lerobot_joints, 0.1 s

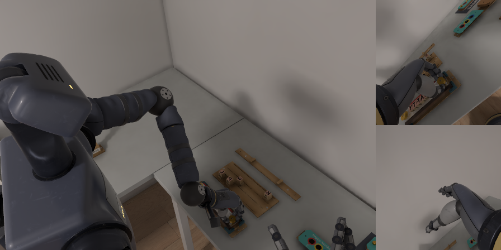R joints -22 35 38 142 -100 32 -117, 417 -277 1305, 50 87 3, 85 -50 20, 96, tips 15 -12 123, 21 106 124, 4 106 125, -13 107 122, -28 104 102. L joints 68 23 -120 108 14 -74 114, 441 56 865, 5 0 -100, -100 2 -5, 17, tips 16 -31 124, 24 -64 126, 6 -61 125, -10 -40 61, -21 -40 55. Torso joints 831. Camera 145 -516 1878, 24 70 -67, 90 -42 -12
{"right_j1.pos": -22.1, "right_j2.pos": 34.8, "right_j3.pos": 37.9, "right_j4.pos": 142.2, "right_j5.pos": -99.6, "right_j6.pos": 32.1, "right_j7.pos": -117.3, "right_grip.pos": 100, "right_thumb_x.pos": 14.9, "right_thumb_y.pos": -12.0, "right_thumb_z.pos": 123.1, "right_index_x.pos": 21.1, "right_index_y.pos": 105.6, "right_index_z.pos": 124.2, "right_middle_x.pos": 3.9, "right_middle_y.pos": 106.3, "right_middle_z.pos": 125.3, "right_ring_x.pos": -12.5, "right_ring_y.pos": 106.7, "right_ring_z.pos": 121.6, "right_little_x.pos": -28.1, "right_little_y.pos": 104.4, "right_little_z.pos": 102.2, "left_j1.pos": 68.4, "left_j2.pos": 23.5, "left_j3.pos": -120.3, "left_j4.pos": 108.3, "left_j5.pos": 14.1, "left_j6.pos": -74.4, "left_j7.pos": 113.8, "left_grip.pos": 17, "left_thumb_x.pos": 15.5, "left_thumb_y.pos": -30.5, "left_thumb_z.pos": 124.1, "left_index_x.pos": 24.0, "left_index_y.pos": -63.7, "left_index_z.pos": 125.6, "left_middle_x.pos": 6.2, "left_middle_y.pos": -60.8, "left_middle_z.pos": 125.0, "left_ring_x.pos": -9.9, "left_ring_y.pos": -40.4, "left_ring_z.pos": 61.1, "left_little_x.pos": -20.7, "left_little_y.pos": -39.6, "left_little_z.pos": 54.7, "t1.pos": 830.8}

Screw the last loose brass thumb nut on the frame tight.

{"right_j1.pos": -22.1, "right_j2.pos": 34.8, "right_j3.pos": 37.9, "right_j4.pos": 142.1, "right_j5.pos": -99.5, "right_j6.pos": 32.1, "right_j7.pos": -117.5, "right_grip.pos": 100, "right_thumb_x.pos": 14.9, "right_thumb_y.pos": -12.0, "right_thumb_z.pos": 123.1, "right_index_x.pos": 21.1, "right_index_y.pos": 105.6, "right_index_z.pos": 124.3, "right_middle_x.pos": 3.9, "right_middle_y.pos": 106.3, "right_middle_z.pos": 125.3, "right_ring_x.pos": -12.6, "right_ring_y.pos": 106.7, "right_ring_z.pos": 121.6, "right_little_x.pos": -28.2, "right_little_y.pos": 104.3, "right_little_z.pos": 102.2, "left_j1.pos": 73.9, "left_j2.pos": 29.0, "left_j3.pos": -126.2, "left_j4.pos": 108.9, "left_j5.pos": 7.8, "left_j6.pos": -51.2, "left_j7.pos": 99.2, "left_grip.pos": 2, "left_thumb_x.pos": 15.8, "left_thumb_y.pos": -37.8, "left_thumb_z.pos": 122.4, "left_index_x.pos": 23.5, "left_index_y.pos": -58.8, "left_index_z.pos": 124.7, "left_middle_x.pos": 6.1, "left_middle_y.pos": -57.8, "left_middle_z.pos": 123.9, "left_ring_x.pos": -9.9, "left_ring_y.pos": -41.4, "left_ring_z.pos": 58.1, "left_little_x.pos": -20.7, "left_little_y.pos": -39.6, "left_little_z.pos": 52.7, "t1.pos": 831.2}
